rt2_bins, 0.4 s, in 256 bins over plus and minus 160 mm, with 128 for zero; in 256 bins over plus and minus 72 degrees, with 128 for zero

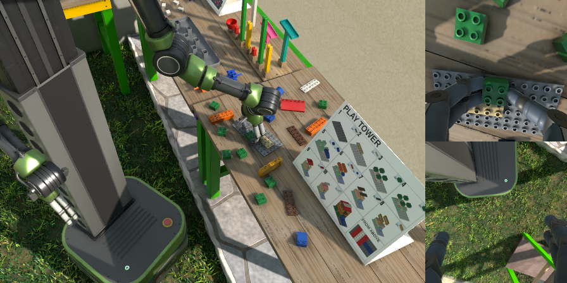R 69 -225 845, 0 1 -100, 100 0 0, 126, tips 0 -75 146, 12 74 147, -12 74 147. L 376 427 785, 6 -2 -100, -96 27 -6, 25, tips 0 20 141, 12 -22 145, -12 -23 143. Base. Camera 823 -418 1942, -37 50 -79, 80 60 0

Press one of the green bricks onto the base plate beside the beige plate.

0 128 128 128 128 128 128 0 128 128 128 128 128 128 128 128 128 129 129 133 128 128 128 234 128 128 128 128 128 128 128 128 128 128 128 128
